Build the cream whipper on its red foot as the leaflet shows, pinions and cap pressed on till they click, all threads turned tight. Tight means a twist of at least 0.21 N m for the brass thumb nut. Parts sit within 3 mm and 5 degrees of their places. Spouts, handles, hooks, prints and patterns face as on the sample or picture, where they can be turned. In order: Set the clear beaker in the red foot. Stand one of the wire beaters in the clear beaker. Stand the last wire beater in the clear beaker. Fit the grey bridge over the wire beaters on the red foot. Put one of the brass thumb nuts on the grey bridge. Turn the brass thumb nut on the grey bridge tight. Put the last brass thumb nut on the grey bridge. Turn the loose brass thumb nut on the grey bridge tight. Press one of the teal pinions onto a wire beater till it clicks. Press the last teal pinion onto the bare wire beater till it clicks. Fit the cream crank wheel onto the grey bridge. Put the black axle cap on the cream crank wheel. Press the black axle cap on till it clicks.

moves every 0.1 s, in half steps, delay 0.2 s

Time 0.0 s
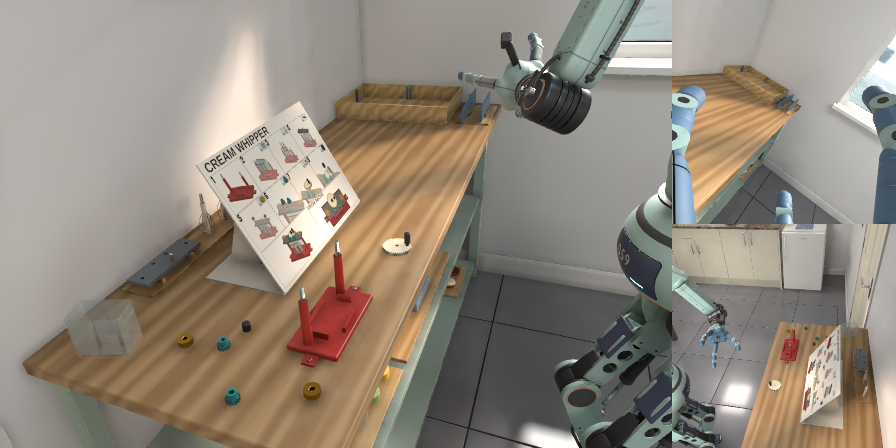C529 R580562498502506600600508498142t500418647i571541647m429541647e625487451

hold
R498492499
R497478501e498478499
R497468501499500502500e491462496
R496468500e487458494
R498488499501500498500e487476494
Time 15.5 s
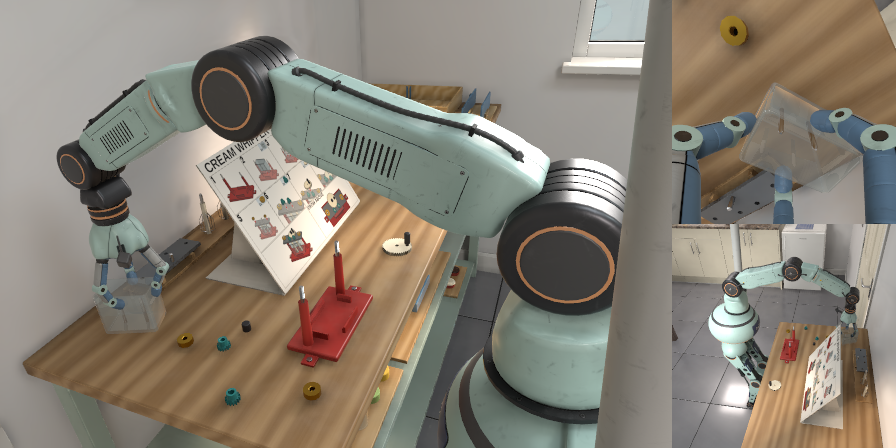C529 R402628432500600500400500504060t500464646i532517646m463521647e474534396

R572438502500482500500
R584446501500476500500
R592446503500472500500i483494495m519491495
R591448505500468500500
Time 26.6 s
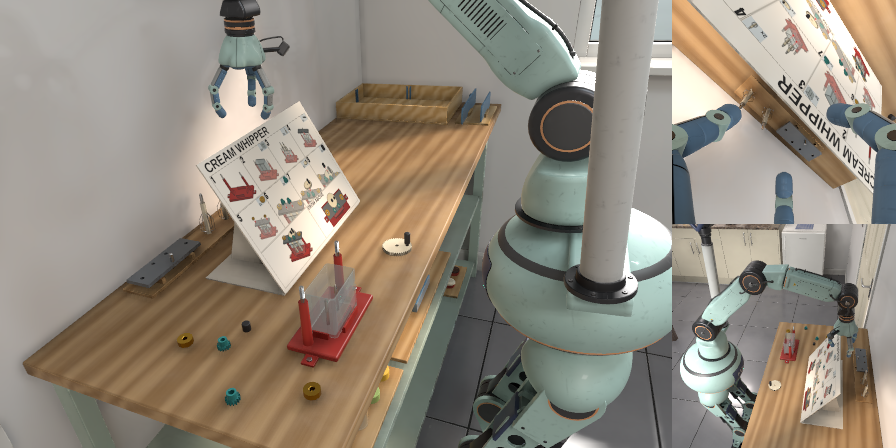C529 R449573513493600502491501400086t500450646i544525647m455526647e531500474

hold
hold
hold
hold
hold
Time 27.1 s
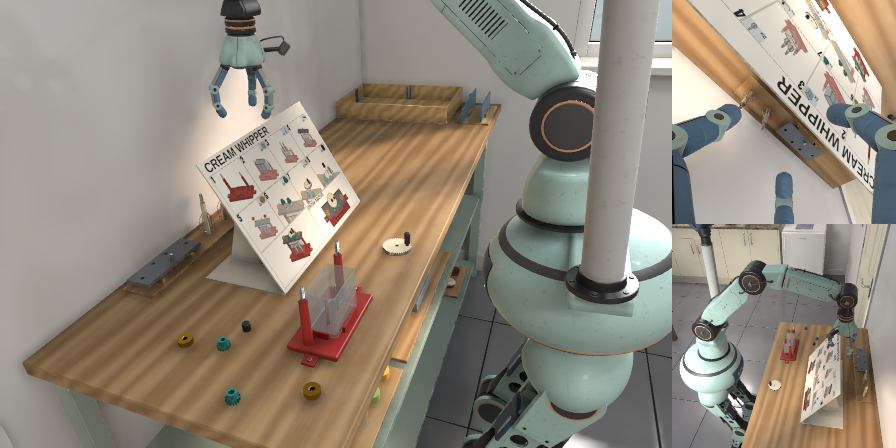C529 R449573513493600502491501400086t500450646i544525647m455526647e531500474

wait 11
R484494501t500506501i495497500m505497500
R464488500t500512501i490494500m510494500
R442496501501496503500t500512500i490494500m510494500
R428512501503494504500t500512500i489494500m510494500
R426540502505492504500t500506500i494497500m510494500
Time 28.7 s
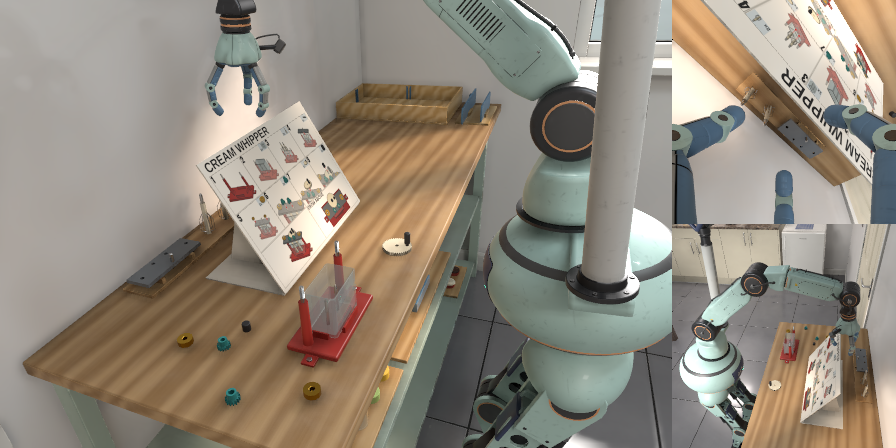C529 R444571513492600502492501400071t500458647i538522647m462522647e526506475

R430564502504490506500t500506500i495497500m505497500
R439582501504490506500t500502500i499499500
R451590500504492506500t500506498i494496498m505497498
R460596500504490506500t500501500i499500500m501499500
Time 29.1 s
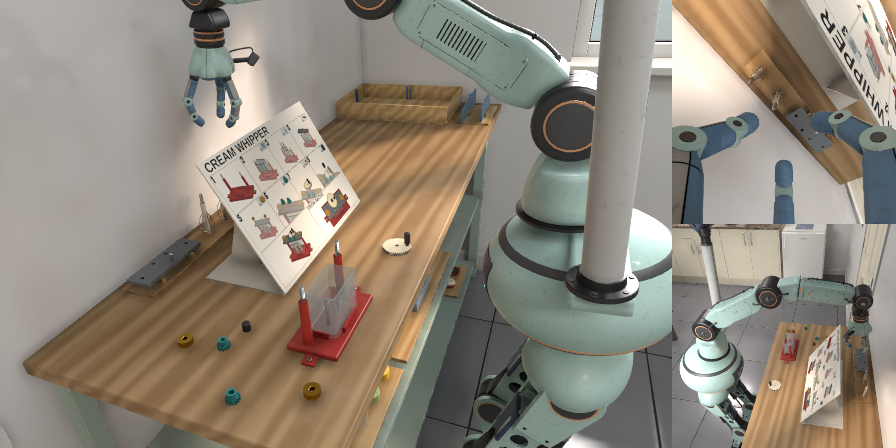C529 R429582513489599503498503400051t500467647i530517647m471517647e514522477

R466596501505490507500i499499500m501499500
R471592499504492506500
R479580498503494504500
R485564499503496504500
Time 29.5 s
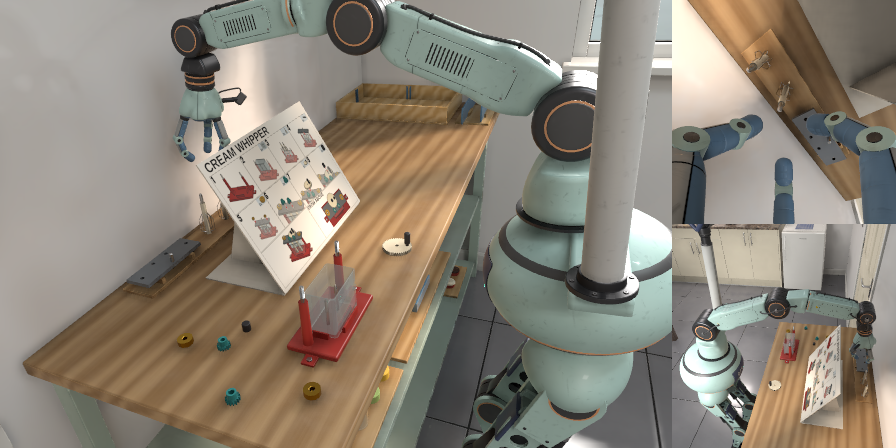C529 R420602514485599506505506400047t500469647i528516646m473515647e509533478

R488540501
R496520500
hold
hold
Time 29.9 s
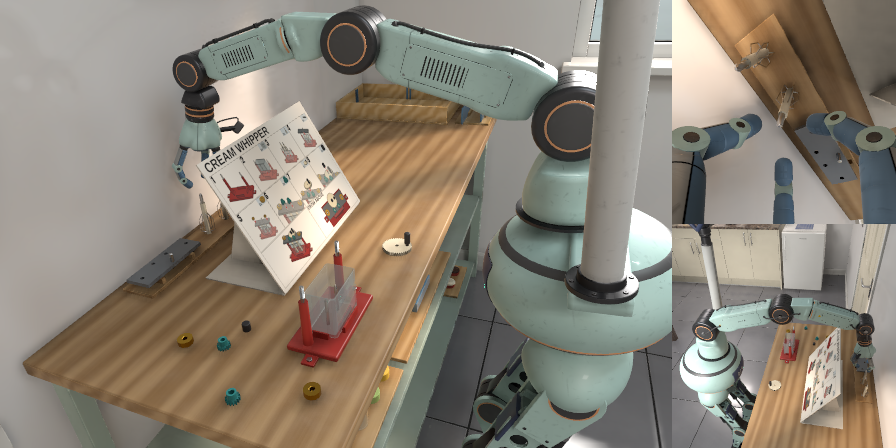C529 R417614514483598506507508401047t500469647i528515646m473515647e507539478

R497516501t500506500i496498500m504498500
R494532504
R489546504t500506500i496498500m504498500
R489548504t500506500i496498500m504498500
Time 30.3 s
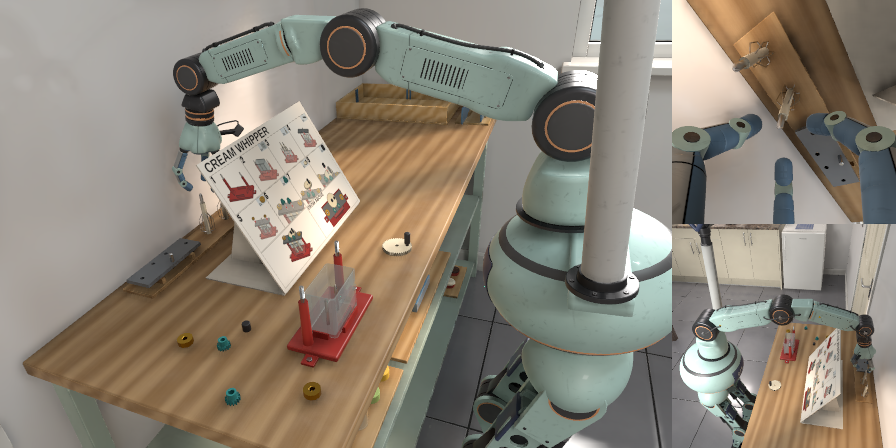C529 R417617514483598506507508401042t500472647i526515646m474515647e506541478

R492546503t500506500i496498500m504498500
R493534501t500506500i496498500m504498500
R496520500t500506500i496498500m504498500
Rt500506500i496498500m504498500
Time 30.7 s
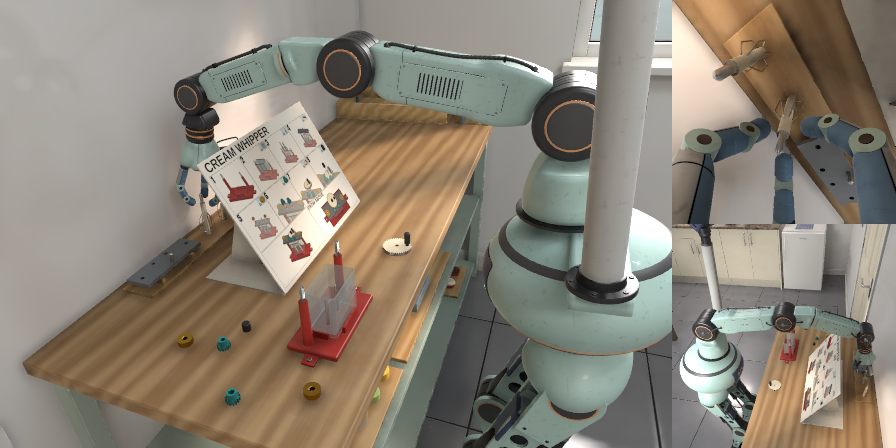C529 R415627514483598506507508401030t500480647i521512646m479512647e505550479

Rt500506500i496498500m504498500
Rt500506500i496498500m504497500
Rt500506500i496498500m504497500
Rt500506500i496498500m504497500
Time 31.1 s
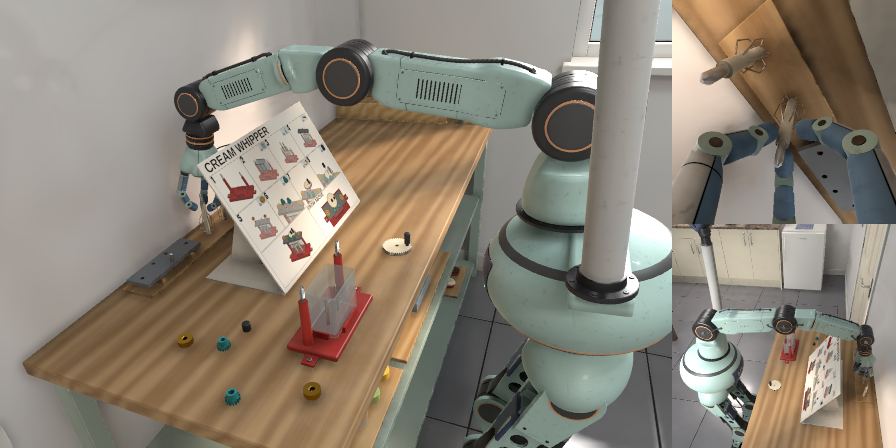C529 R414628514483598506507508401019t500487647i517510646m483510647e504551479

Rt500500499i496498500m505498500
Ri496498500m505498500
Ri496497500m501500500
Rt500504499i497498499m504498498
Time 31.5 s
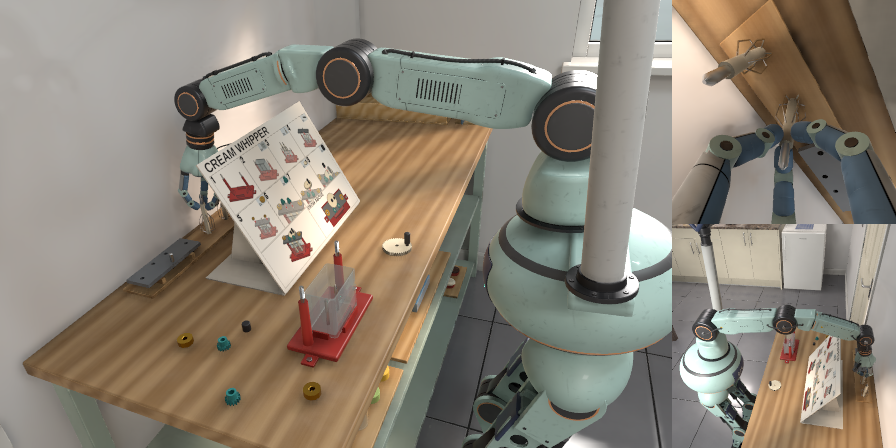C529 R414628515483598506507508401010t500490647i513507647m487507647e504551479

Rt500509496i492496495m509495494
Rt500512495i489495493m513493492
Rt500510495
Ri490494494
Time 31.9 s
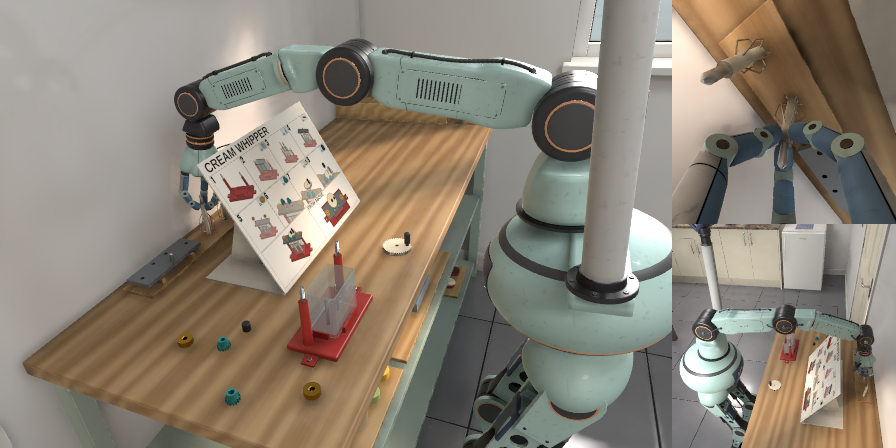C529 R414628514483598506507508401008t500491646i511506646m489506647e504551479

hold
hold
R500480500
R500456500
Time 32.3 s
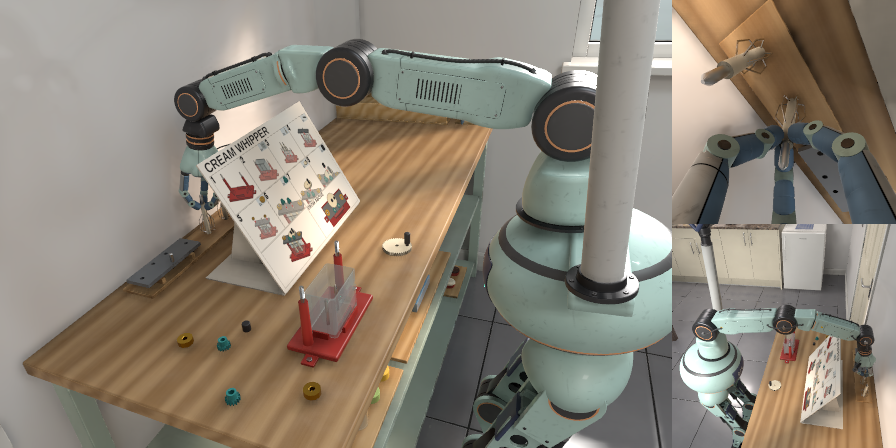C529 R414628515483598506507508401007t500491646i511506646m489506646e504551479

R501430498
R505414494
R511400486
R518396477
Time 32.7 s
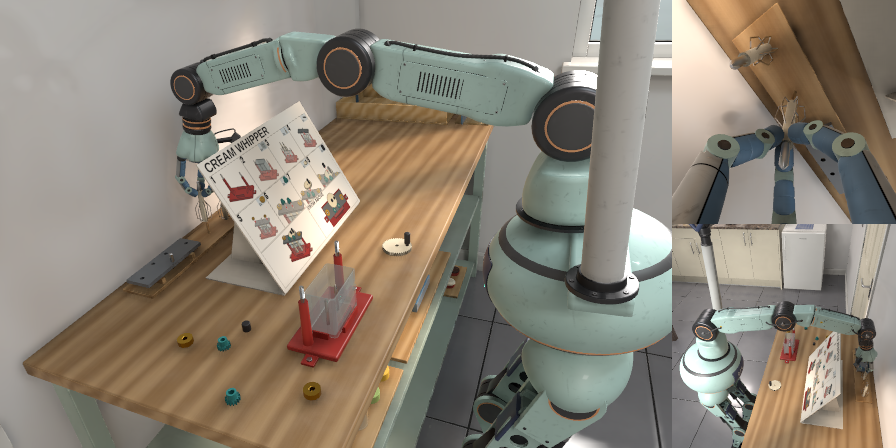C529 R415615514483598506507508401007t500491646i511506646m489506646e506544478

R521398470499500497500
R524400465
R529400459i488494493m512492493
R534402454499498497500i489495494m511492494
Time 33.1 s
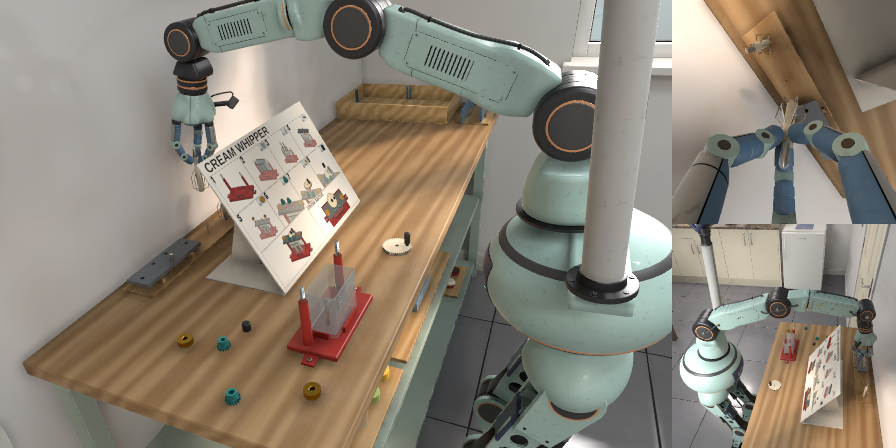C529 R419592508484598506507507401007t500491646i511506646m489507646e511527474

R537406451i488494493m512492493
R539412448t500511495i487493492m513491492
R544418441499500497500t500512494i485492491m515490491
R551428436t500510495i487493493m514491492
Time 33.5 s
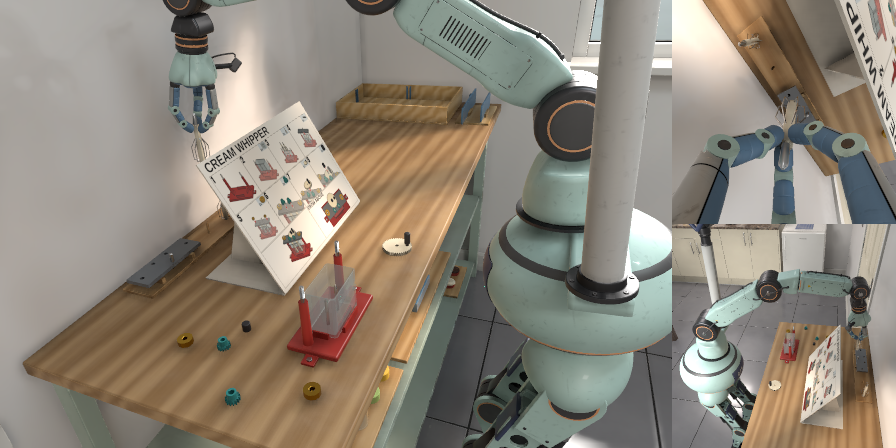C529 R427572497484599506508507401007t500491646i511507646m489506646e519509468

R559442429t500511494i486492491m515490491
R565460425497498496500t500512493i485491490m516490490
R567484422
R571504419
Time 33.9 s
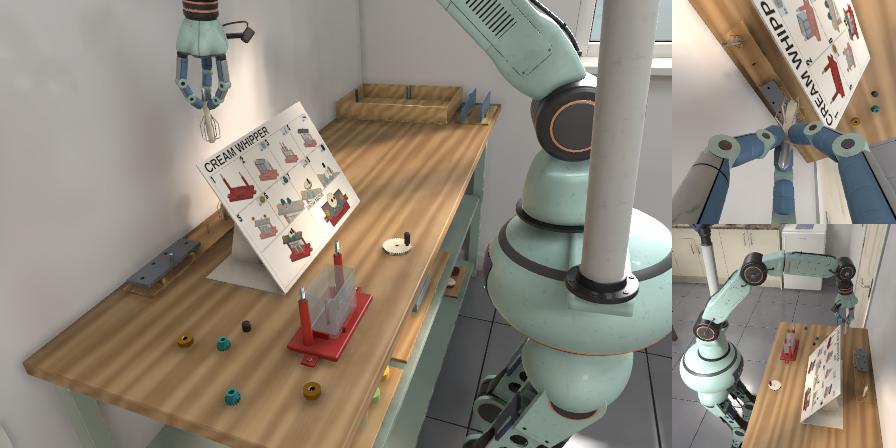C529 R439559482485599505508507401007t500492646i511507646m489506646e533494460

R572522422499500497500
R572534426
R569546431497500496500
R567554435
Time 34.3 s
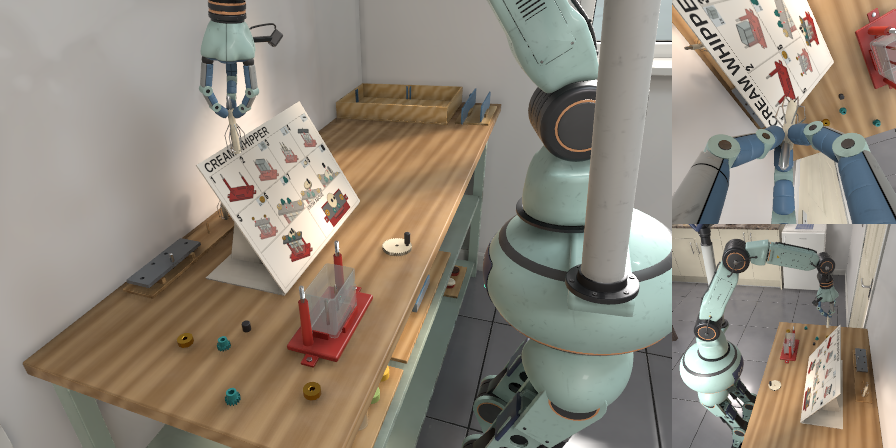C529 R455563465487599505509506401006t500492646i511507646m489506646e547483452

R566562437
R563564439499498497500
R564568442
R562570446
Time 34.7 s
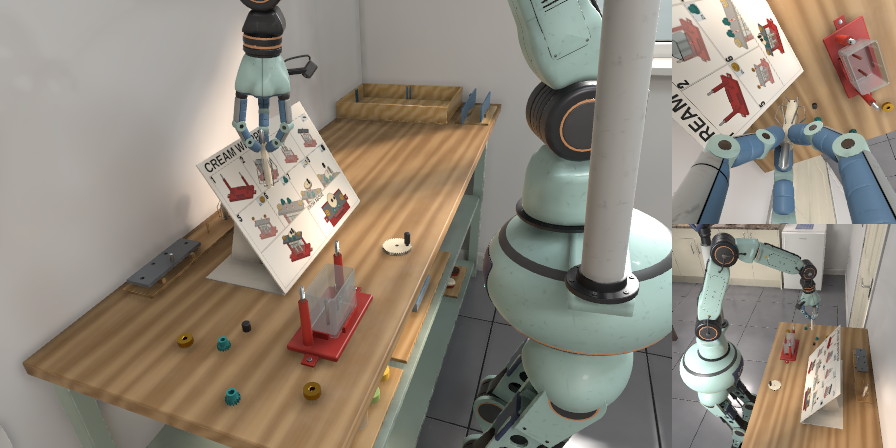C529 R470577451488599505509506401006t500492646i511507646m489506646e556479448

R563572448497500496500
R560574449
R557570452
R551564458
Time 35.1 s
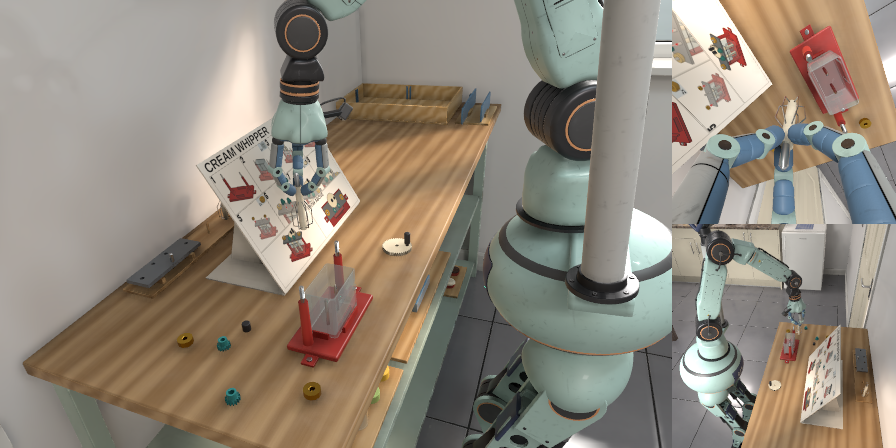C529 R483592440489599504510505401006t500492646i511507646m489506646e558478446

R540550468
R528534480
R513516491t500510495i487493492m514492491
R504504497t500508496i490494494m512493493
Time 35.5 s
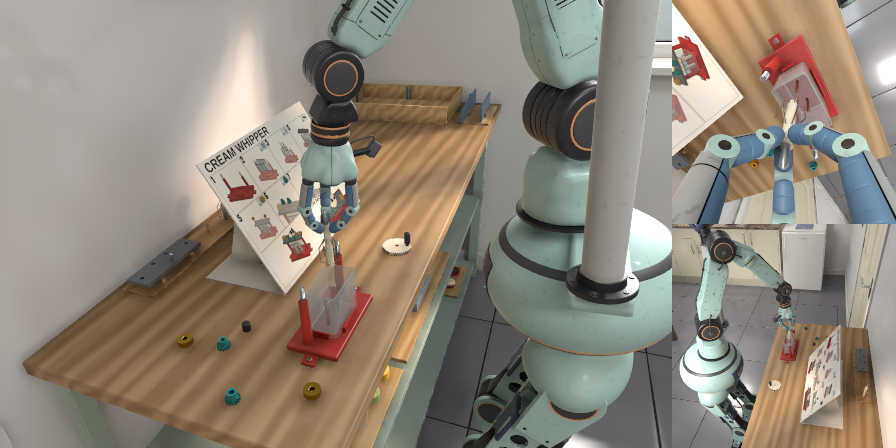C529 R492604433489599504510505401006t500492646i511507646m489506646e557478443

hold
R500500500
R500502500i489494494
R501512503503500499500
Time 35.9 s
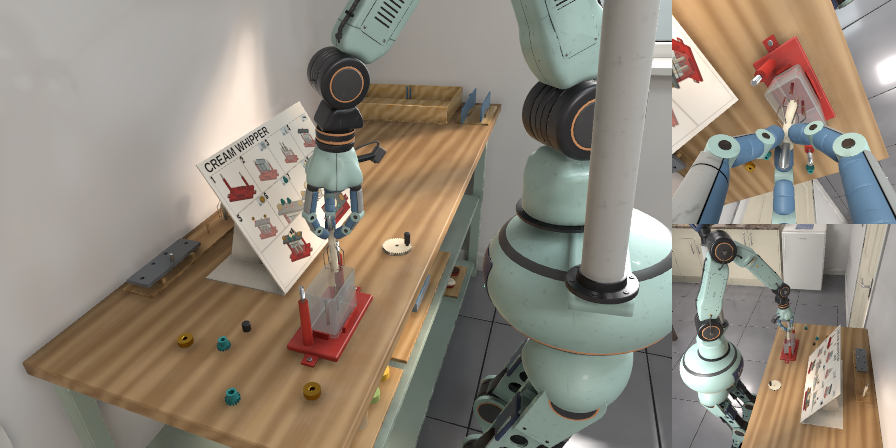C529 R493604433490599504510505401007t500492646i511507646m489506646e557478443

R500524504504500500500
R501530503
R500532500
R500532500
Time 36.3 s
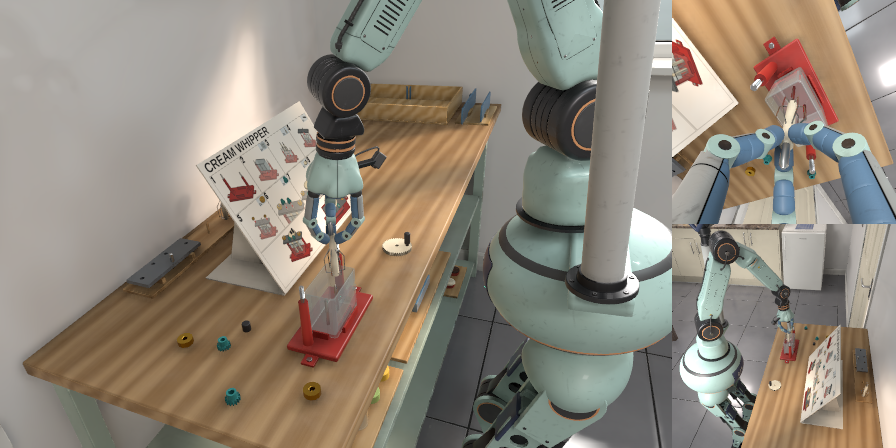C529 R493609433490599506510507401007t500492646i511507646m489506646e553480443

R500532500
R500530500
R500532500
R502532501
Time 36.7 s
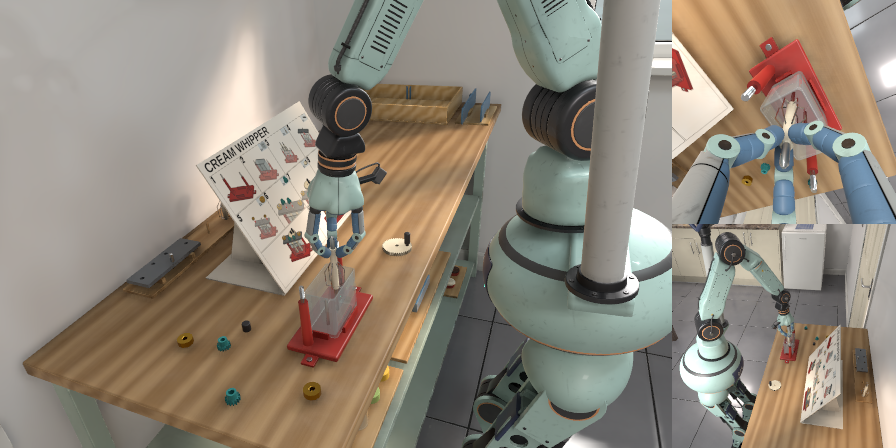C529 R493615433490599506510507401007t500492646i511507646m489506646e548482442

R502532501
R500532500
R501530498
R501530498
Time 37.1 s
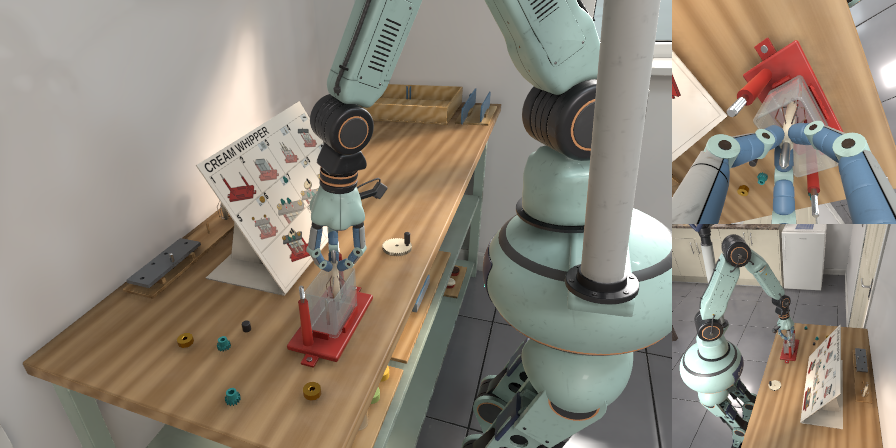C529 R493622433490599506510507401007t500492646i511507646m489506646e542486441

R500526500
R502516501
R502516501t500511494i489494494m514493492
Rt500512493i488493493m516493491
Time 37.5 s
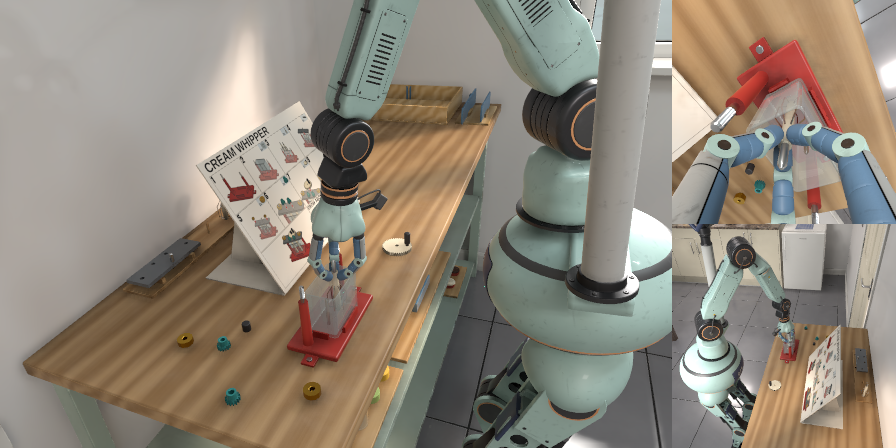C529 R493626433490599505510506401006t500491647i510506645m488505646e539488440

Rt500514493i487493492m517492490
R499514502t500510495i490495494m513494493
R499506502502500501500t500504498i497498498m505498498
R500498500500500500500t500499500i501501500m499501500
